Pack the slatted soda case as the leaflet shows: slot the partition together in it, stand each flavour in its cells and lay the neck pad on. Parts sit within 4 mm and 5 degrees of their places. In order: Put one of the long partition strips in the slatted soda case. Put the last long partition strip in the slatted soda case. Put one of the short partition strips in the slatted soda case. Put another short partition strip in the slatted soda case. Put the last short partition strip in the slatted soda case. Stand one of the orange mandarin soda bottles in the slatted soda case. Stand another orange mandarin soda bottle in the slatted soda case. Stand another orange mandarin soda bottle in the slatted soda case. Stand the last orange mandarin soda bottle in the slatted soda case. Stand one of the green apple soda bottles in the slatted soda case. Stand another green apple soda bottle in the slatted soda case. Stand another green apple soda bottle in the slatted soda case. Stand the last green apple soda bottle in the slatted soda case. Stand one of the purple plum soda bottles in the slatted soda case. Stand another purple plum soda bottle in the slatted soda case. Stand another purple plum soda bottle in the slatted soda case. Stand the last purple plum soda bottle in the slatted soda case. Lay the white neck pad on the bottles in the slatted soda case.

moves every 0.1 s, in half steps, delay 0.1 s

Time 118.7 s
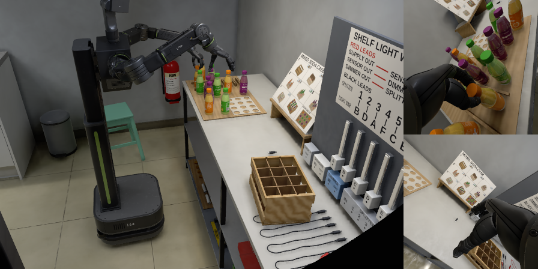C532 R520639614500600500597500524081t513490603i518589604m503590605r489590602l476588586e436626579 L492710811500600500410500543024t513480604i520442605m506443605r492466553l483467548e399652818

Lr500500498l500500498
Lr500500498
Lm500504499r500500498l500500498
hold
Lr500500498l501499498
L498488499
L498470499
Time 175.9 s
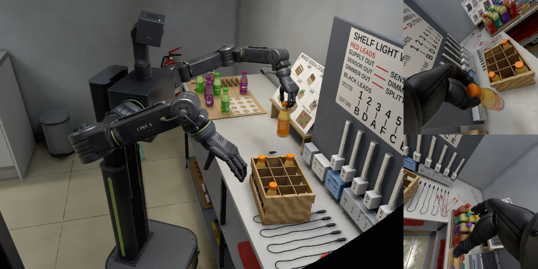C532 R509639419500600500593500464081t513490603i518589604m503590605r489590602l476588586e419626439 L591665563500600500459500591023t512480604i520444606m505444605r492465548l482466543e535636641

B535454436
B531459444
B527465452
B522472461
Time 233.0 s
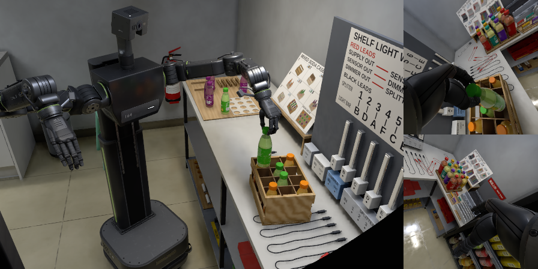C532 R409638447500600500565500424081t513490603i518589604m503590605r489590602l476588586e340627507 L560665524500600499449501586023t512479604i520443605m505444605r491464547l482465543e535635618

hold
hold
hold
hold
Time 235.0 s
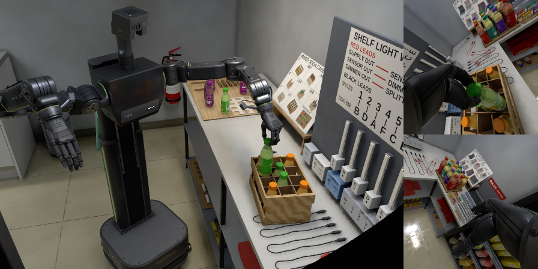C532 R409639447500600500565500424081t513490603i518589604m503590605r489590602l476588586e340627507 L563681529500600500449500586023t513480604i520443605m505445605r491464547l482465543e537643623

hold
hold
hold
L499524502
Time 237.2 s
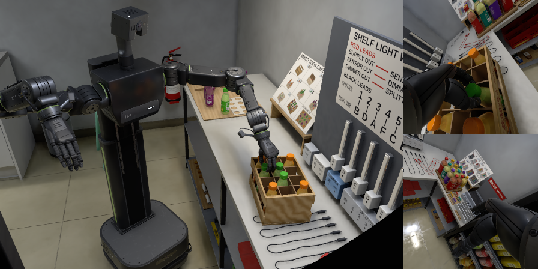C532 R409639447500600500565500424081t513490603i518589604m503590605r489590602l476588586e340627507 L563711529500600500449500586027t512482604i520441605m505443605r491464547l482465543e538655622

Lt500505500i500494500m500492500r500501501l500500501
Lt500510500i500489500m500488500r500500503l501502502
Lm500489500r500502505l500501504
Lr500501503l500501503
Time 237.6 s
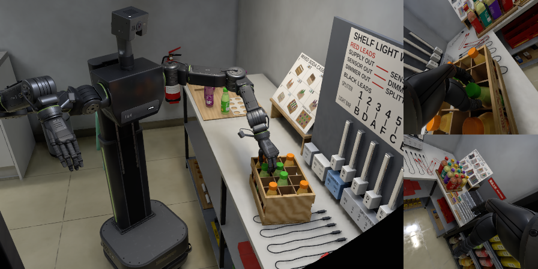C532 R409639447500600500565500424081t513490603i518589604m503590605r489590602l476588586e340627507 L563711529500600500449500586045t512489605i520431605m505432605r491465550l482467545e538655622

Lr501502503
L499498502r500501503l500500501
Lr500501503l501500501
L499496502l501500501
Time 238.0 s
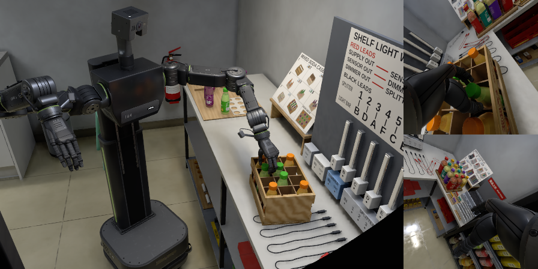C532 R409639447500600500565500424081t513490603i518589604m503590605r489590602l476588586e340627507 L563711529500600500449500586050t512492604i520430605m505430605r492467554l482467547e538655622

L499490504r500500502l500500501
L504466508l500500501
L509444515l500500501e504474508
L520436526l500500501e502470520
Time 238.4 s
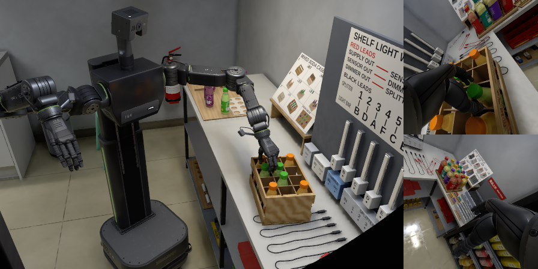C532 R409639447500600500565500424081t513490603i518589604m503590605r489590602l476588586e340627507 L564707529500600500449500586050t512492604i520430605m505429605r492467556l482467548e538653623

L528448535l500500501
L525470530
L513486518l501500501
hold
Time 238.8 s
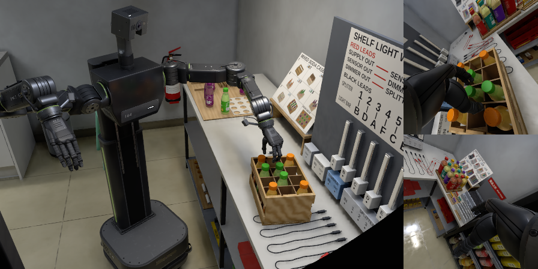C532 R409639447500600500565500424081t513490603i518589604m503590605r489590602l476588586e340627507 L568700534500600500449500586050t512492604i520430605m505429605r492467556l482467549e538650627

L500498503
hold
hold
B499500505
B498500513
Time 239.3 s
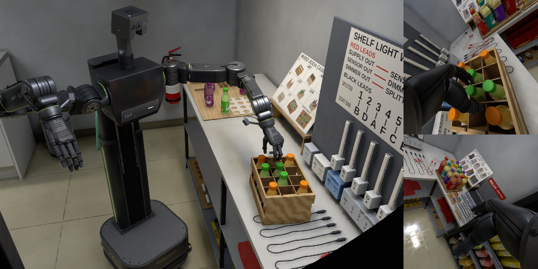C532 R409639447500600500565500424081t513490603i518589604m503590605r489590602l476588586e340627506 L568700534500600500449500586050t512492604i520430605m505429605r492467556l482467550e538650628

B496499522
B495499531
B493499541
B492499549
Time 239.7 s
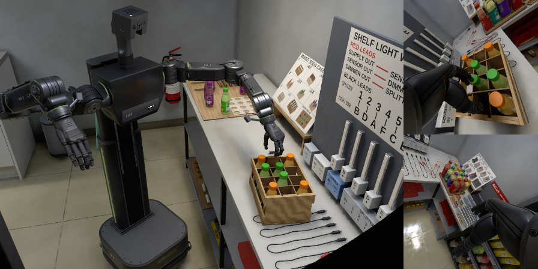C532 R419639448500600500570500429081t513490603i518589604m503590605r489590602l476588586e348627502 L572700547500600500443500582050t512492604i520430605m505429605r492467556l482467550e535650640

B491498556
B490498563
B488498569
B487498575
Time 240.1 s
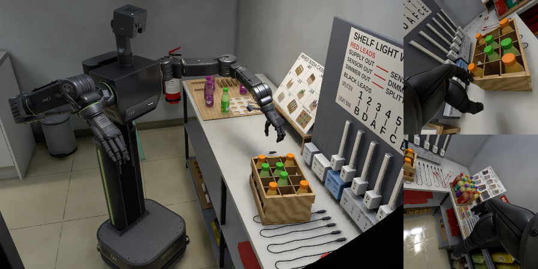C532 R444639454500600500581500442081t513490603i518589604m503590605r489590602l476588586e366627495 L578700577500600500430500571050t512492604i520430605m505429605r492467556l482467550e525650665

B487498579
B487497582
B486497583
B486497585
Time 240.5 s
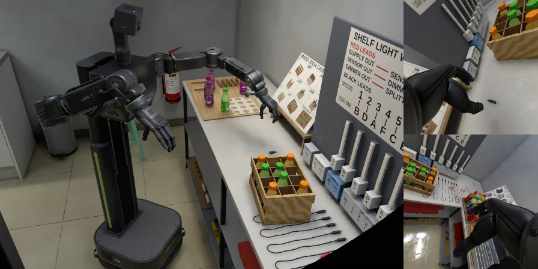C532 R475639470500600500593500462081t513490603i518589604m503590605r489590602l476588586e390627491 L577700620500600500415500553050t512492604i520430605m505429605r492467556l482467550e505650693

B486498585
B486497583
B487497580
B487497578
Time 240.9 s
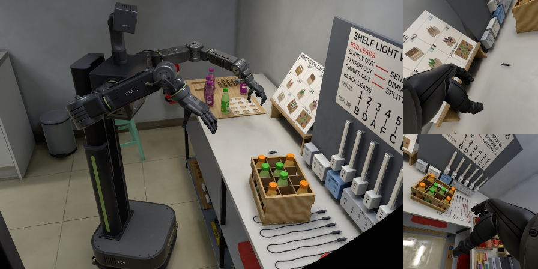C532 R503639494500600500599500486081t513490603i518589604m503590605r489590602l476588586e415627493 L565700664500600500405500531050t512492604i520430605m505429605r492467556l482467550e478650717

B488498573
B489498568
B490498561
B491499554
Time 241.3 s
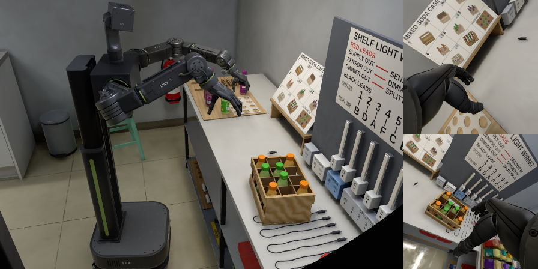C532 R522639518500600500600500507081t513490603i518589604m503590605r489590602l476588586e435627500 L547700698500600500401500510050t512492604i520430605m505429605r492467556l482467550e452650731

B492499546
B494499538
B495499530
B497500520
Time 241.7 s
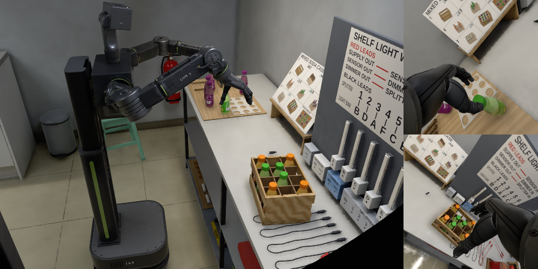C532 R531639535500600500598500519081t513490603i518589604m503590605r489590602l476588586e446627505 L533700717500600500400500498050t512492604i520430605m505429605r492467556l482467550e436650737

B498500510
hold
hold
hold
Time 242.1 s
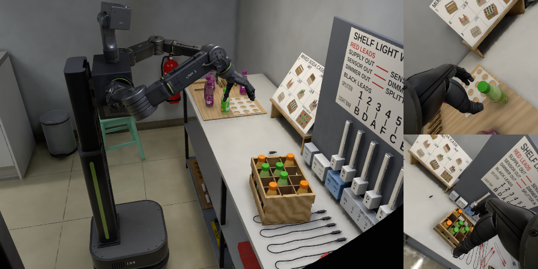C532 R533639539500600500598500522081t513490603i518589604m503590605r489590602l476588586e448627506 L530700721500600500400500495050t512492604i520430605m505429605r492467556l482467550e433650738

hold
hold
L512510492t500496500i500503500m500503500
L524520483t500495500i500502500m500502500r500500499
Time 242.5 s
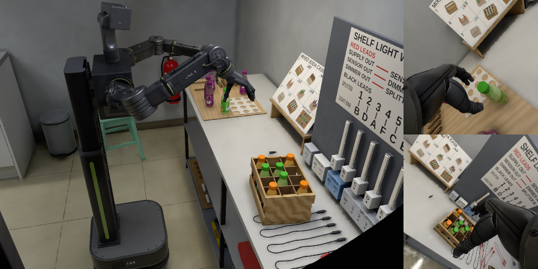C532 R533639539500600500598500522081t513490603i518589604m503590605r489590602l476588586e448627506 L530700720500600500400500495049t512492604i520430605m505430605r492467556l482467550e434650738

L526534480t500498500i500502500r500499500
L518542487t500497500i500502500m500502500
L508544493t501492499i500505499m500505499r500500498l500500499
L500540497t500498500i500501500m500501500r500500499l500501500
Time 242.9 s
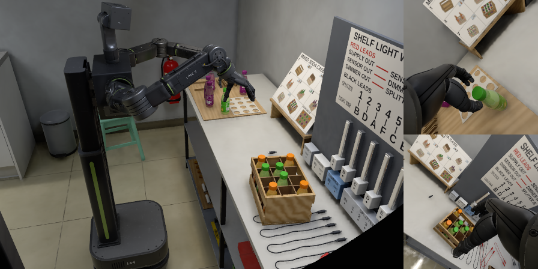C532 R533639539500600500598500522081t513490603i518589604m503590605r489590602l476588586e448627506 L534707717500600500400500495041t513487604i520433605m505433605r492466555l482467550e438653735

L497526500t500502500r500501500
L497514500r500500501l500500501
hold
hold
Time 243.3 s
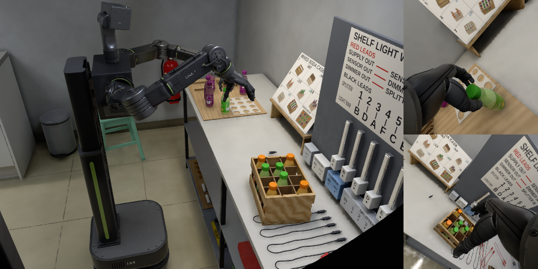C532 R533639539500600500598500522081t513490603i518589604m503590605r489590602l476588586e448627506 L534711717500600500400500495042t513488604i520433605m505433605r492466555l482467550e439655734

L497498500
Lt500497500i500503500m500503500
Lt500494500i500505500m500505500
Li500505500
Lt500495500i500505500m500505500
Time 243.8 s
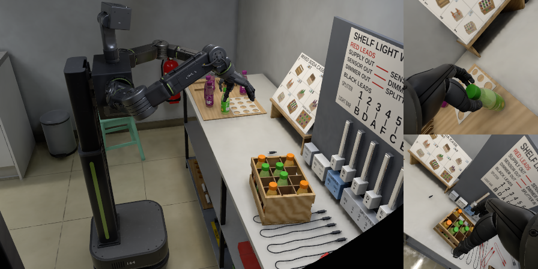C532 R533639539500600500598500522081t513490603i518589604m503590605r489590602l476588586e448627506 L534710717500600500400500495036t513485604i520436605m505436605r492466556l482467550e439655734

Lt500496500i500505500m500505500
Lt500496500i500505500m500505500
Lt500496500i500505500m500505500
Lt500501500i500505500m500505500
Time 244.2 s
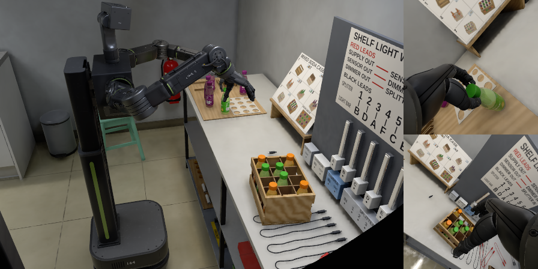C532 R533639539500600500598500522081t513490603i518589604m503590605r489590602l476588586e448627506 L534710717500600500400500495027t513481605i520442605m505442605r492466556l482467550e439655734

Li500505500m501500500
Lt500494499i500501499m500501499
Lt501487498i499502499m500502499r500500498l500500498
Lt501482496i499504498m499506498
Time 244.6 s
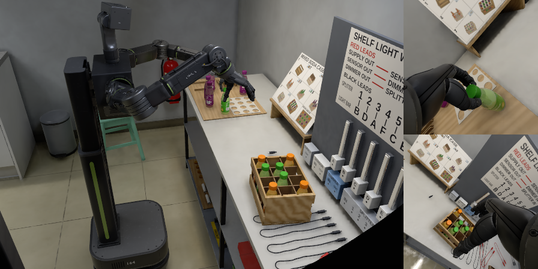C532 R533639539500600500598500522081t513490603i518589604m503590605r489590602l476588586e448627506 L535710717500600500400500495026t513482605i520444605m505443605r492466556l482467550e439655734

Lt501485497i499506499r500500497l501500498
Li499508498m500508497l501500498
Lr500500498
Lr500500498l500500498
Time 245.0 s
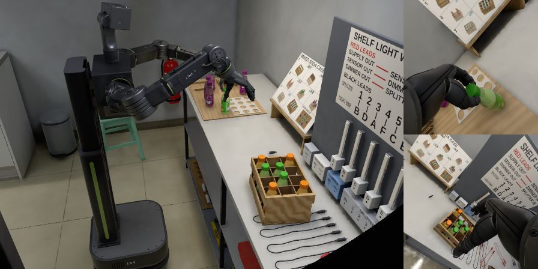C532 R533639539500600500598500522081t513490603i518589604m503590605r489590602l476588586e448627506 L534710717500600500400500495023t513480605i520444605m505443605r492466552l483467547e439655734

Lt501486496i499507498m500507498r500500498l500500498
hold
Lt501489498i499505499m500505499r500500499
Lt500496500i500502500m500502500
Lt500501500i500499500m500499500r500500501l500500501
Lt500501500i500499500
Lt500501500i500498500m500498500
Lt500502500i500497500m500497500
Lt500505500i500494500m500495500r500500501l500500501
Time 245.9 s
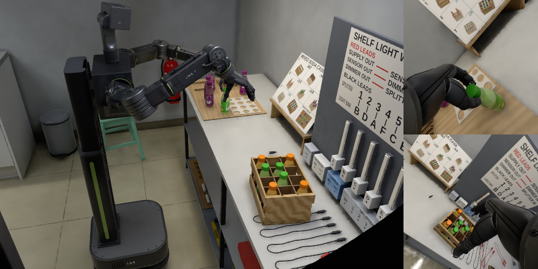C532 R533639539500600500598500522081t513490603i518589604m503590605r489590602l476588586e448627506 L534710717500600500400500495028t513482605i520442605m506442605r492467551l482467546e439655734

Lr500500502
Lt500502500l500500501
Lr500500502l500500501
Lt500499500m500499500l500500501
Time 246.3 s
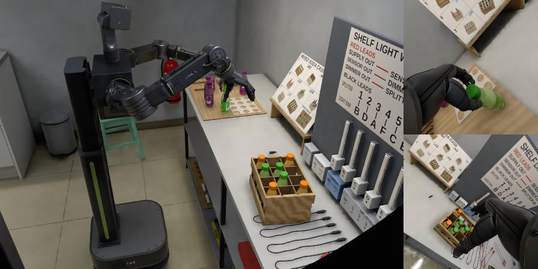C532 R533639539500600500598500522081t513490603i518589604m503590605r489590602l476588586e448627506 L534710717500600500400500495036t513486605i520437605m506437605r492467554l482467548e439655734

Lr500500502l500500501
Ll500500501
L497498503l500500501
Ll501500502
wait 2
Lt500496500i500503500m500503500
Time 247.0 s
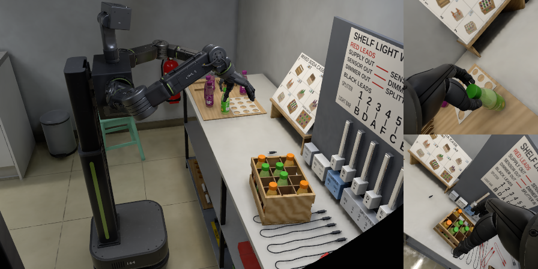C532 R533639539500600500598500522081t513490603i518589604m503590605r489590602l476588586e448627506 L534710718500600500400500495036t513486605i520437605m506436605r492467555l482467550e439655734

Lt500494500i500505500m500505500
Lt500494500i500505500m500505500
Lt500499500i500506500m500505500
Li500506500m500506500
Li500506500
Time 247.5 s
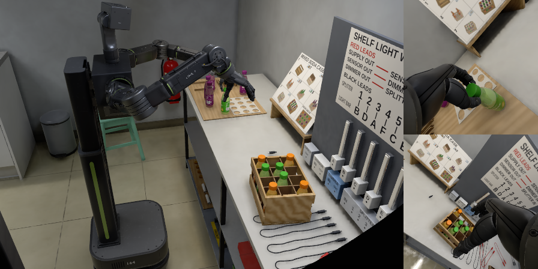C532 R533639539500600500598500522081t513490603i518589604m503590605r489590602l476588586e448627506 L534710718500600500400500495027t513482605i520443606m506442606r492467555l483467550e439655734

Li499500500
Lt501491498i499502499m500501499l500500499
L496500502t501485497i499504498m499503498r500500498l500500498
Lt501482496i499507498m499505497
Lt501484496i499508498m499507497r500500497l500500498
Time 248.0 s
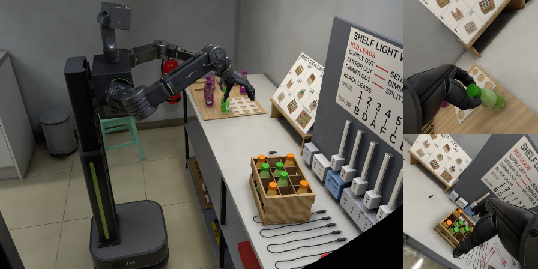C532 R533639539500600500598500522081t513490603i518589604m503590605r489590602l476588586e448627506 L534710718500600500400500495024t513481605i520444605m505444605r492467554l482467549e438655734

Ll501500498
Lt501486497r500500498
Lr500500498l500500498
hold
Lr500500498l500500498
L497496500
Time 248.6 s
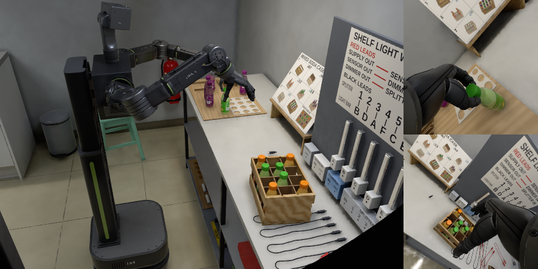C532 R533639539500600500598500522081t513490603i518589604m503590605r489590602l476588586e448627506 L534710718500600500400500495024t513481605i520444605m505444605r492467550l482467545e438655734

L497480500t500485496r500500498l500499498
L498458499
L498426499
L498402496r499499499l500499499e501458498
L499384494500502500500e504450495
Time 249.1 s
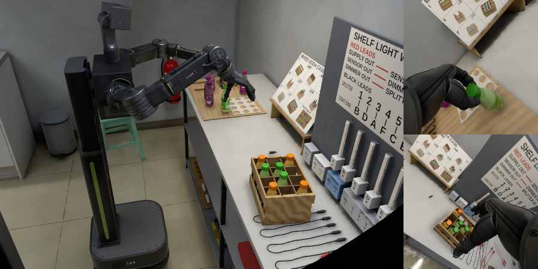C532 R533639539500600500598500522081t513490603i518589604m503590605r489590602l476588586e448627506 L535703718500600500400500495024t512481605i520445605m505444605r492467549l482466544e438651735

L502380491e508450491
L506380487500504500500e515452484
L509382482500506500500r500499499e520452478
L514392473500508500500
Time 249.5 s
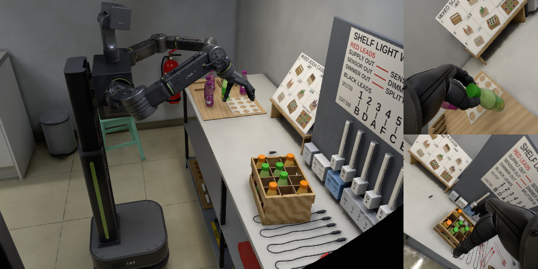C532 R533639539500600500598500522081t513490603i518589604m503590605r489590602l476588586e448627506 L535683716500600500400500496024t512480605i520445605m505444605r491466548l482465543e439642733

L517404463498510499500
L517430463500510500500
L515452466500508500500
L509474479
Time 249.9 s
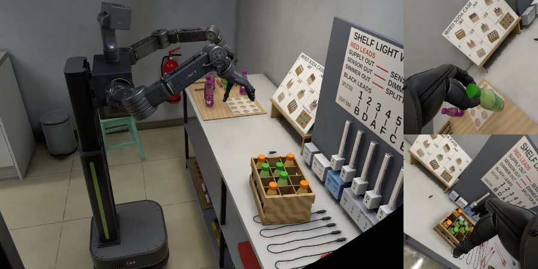C532 R533639539500600500598500522081t513490603i518589604m503590605r489590602l476588586e448627506 L539668710500600500400500502024t512480605i520445605m505444605r492465547l482465543e444637728

hold
L498494499
hold
hold
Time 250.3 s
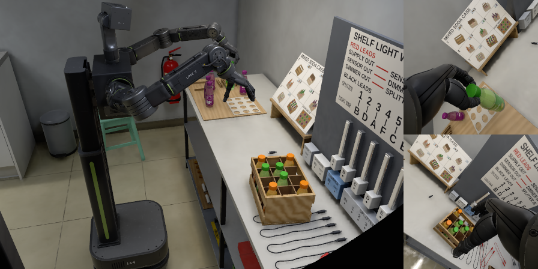C532 R533639539500600500598500522081t513490603i518589604m503590605r489590602l476588586e448627506 L540666708500600500400500503024t512480605i520445605m505444605r492465547l482465543e445636727

hold
B502498495
B506494485
B510488473
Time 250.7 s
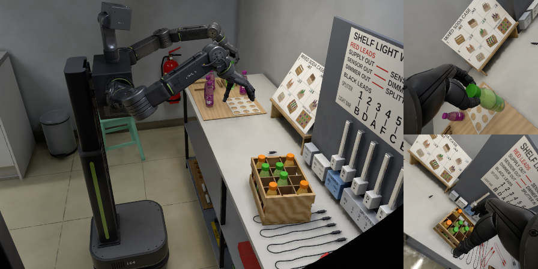C532 R532638538500600500598500521081t513490603i518589604m503590605r489590602l476588586e447627504 L541666707500600500400500504024t511480605i520445605m505444605r492465547l482465543e448636725

B514484462
Lt502486497r500499500 B518479451
B522475442
B524472435
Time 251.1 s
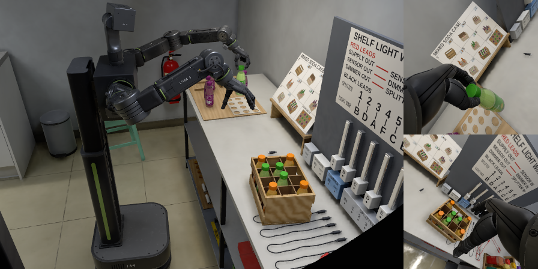C532 R530639515500600500600500509081t513490603i518589604m503590605r489590602l476588586e440627490 L559667682500600500401500516024t512481605i520445605m505444605r492465547l482465543e470636709

B526469429
B527467423
B529465419
B529464418
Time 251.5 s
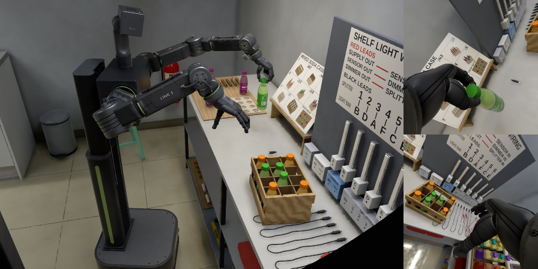C532 R518639476500600500599500488081t513490603i518589604m503590605r489590602l476588586e424627471 L581667633500600500407500536024t512481605i520445605m505444605r492465547l482465543e502636678

B529464418
B528465420
B528467423
B526469428
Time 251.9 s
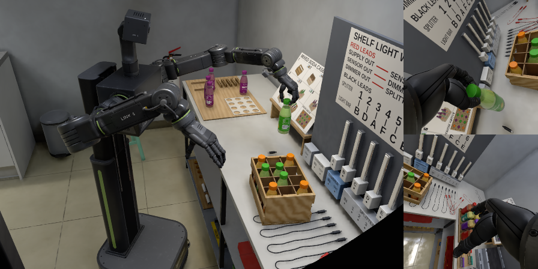C532 R495639436500600500594500465081t513490603i518589604m503590605r489590602l476588586e403627454 L594666574500600500418500557024t512481605i520445605m505444605r492465547l482465543e527636637

B524472434
B521475443
B518479452
B514484462
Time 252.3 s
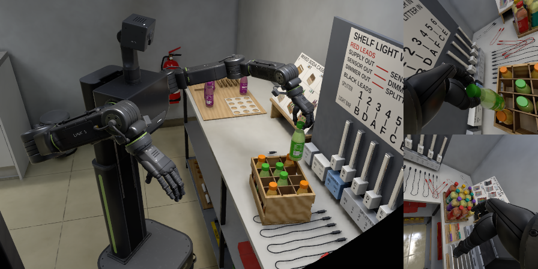C532 R471639410500600501586500448081t513490603i518589604m503590605r489590602l476588586e385627444 L594666527500600500430500571024t512481605i520445605m505444605r492465547l482465543e539636604

B510489472
B506494484
hold
hold
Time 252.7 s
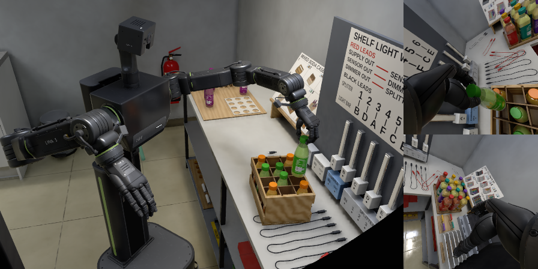C532 R461639401500600500582500442081t513490603i518589604m503590605r489590602l476588586e380627442 L591666509500600500435500576024t512481605i520445605m505444605r492465547l482465543e541636594

hold
hold
hold
hold
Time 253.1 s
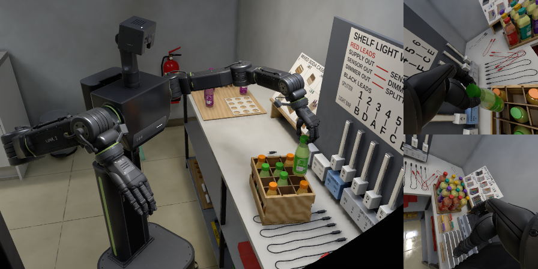C532 R461639402500600500582500443081t513490603i518589604m503590605r489590602l476588586e380627442 L591666510500600500435500576024t512481605i520445605m505444605r492465547l482465543e541636593

hold
hold
L503502515
L507508523
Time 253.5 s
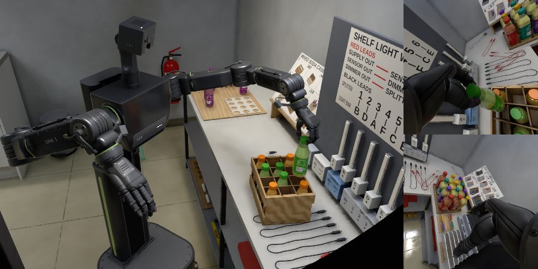C532 R461639402500600500582500443081t513490603i518589604m503590605r489590602l476588586e380627442 L591666510500600500435500576024t512481605i520445605m505444605r492465547l482465543e541636594

L511516532
L512520533
L509520528
L505518517
